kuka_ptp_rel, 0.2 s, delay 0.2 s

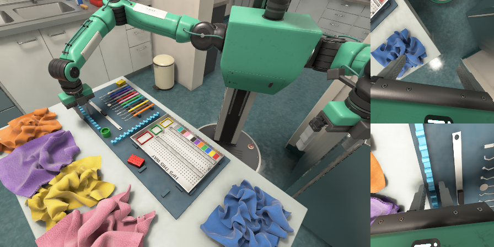R joints 26 100 -41 94 98 -74 -62, 417 -683 29, 0 0 -100, -86 51 0, 28. L joints 109 35 -87 102 -72 100 -96, 540 127 251, 0 1 -100, -25 97 1, 110. Torso joints 560. Base. Camera 883 -165 598, -67 -12 -73, -22 97 5

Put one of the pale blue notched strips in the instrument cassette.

R: PTP_REL {A1 0.02, A2 -0.07, A3 0.10, A4 -0.09, A5 0.05, A6 -0.20, A7 -0.05}
R: GRIP(0.1)
